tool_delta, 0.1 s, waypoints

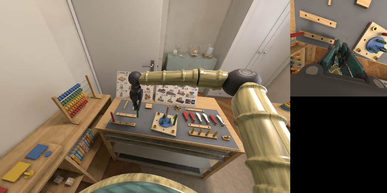R -57 497 519, 0 100 0, 99 0 -17, 11. Base. Camera 701, 0 61 79, 100 0 0

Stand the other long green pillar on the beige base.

R521574500500500501496 B500500500
